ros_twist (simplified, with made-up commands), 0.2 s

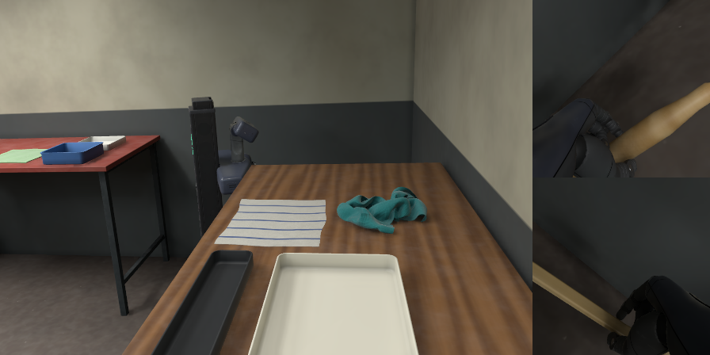R 573 -109 330, 0 0 -100, 97 -26 0, 10, tips 15 30 124, 15 64 125, 7 45 63, -10 43 56, -22 41 51. L 480 -100 97, 0 0 -100, -89 45 0, 15, tips 15 -25 124, 15 -66 125, 7 -44 65, -10 -41 57, -21 -40 52. Base. Camera -200 -2253 1351, 15 95 -28, 98 -17 -6

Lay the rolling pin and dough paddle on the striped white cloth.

right_twist: {linear: {x: 0.000, y: 0.000, z: 0.000}, angular: {x: 0.00, y: 0.00, z: 0.00}}
right_gripper: {position: 0.000}
right_thumb: {thumb_x: 0.000, thumb_y: 0.000, thumb_z: 0.000}
right_index: {index_x: 0.000, index_y: 0.000, index_z: 0.000}
right_middle: {middle_x: 0.000, middle_y: 0.000, middle_z: 0.000}
right_ring: {ring_x: 0.000, ring_y: 0.000, ring_z: 0.000}
right_little: {little_x: 0.000, little_y: 0.000, little_z: 0.000}
left_twist: {linear: {x: -0.002, y: 0.000, z: 0.015}, angular: {x: 0.00, y: 0.00, z: 0.00}}
left_gripper: {position: 0.001}
left_thumb: {thumb_x: 0.000, thumb_y: 0.000, thumb_z: 0.000}
left_index: {index_x: 0.000, index_y: 0.000, index_z: 0.000}
left_middle: {middle_x: 0.000, middle_y: -0.005, middle_z: -0.003}
left_ring: {ring_x: 0.000, ring_y: 0.000, ring_z: 0.000}
left_little: {little_x: 0.000, little_y: 0.000, little_z: 0.000}
cmd_vel: {linear: {x: 0.000, y: 0.000}, angular: {z: 0.00}}
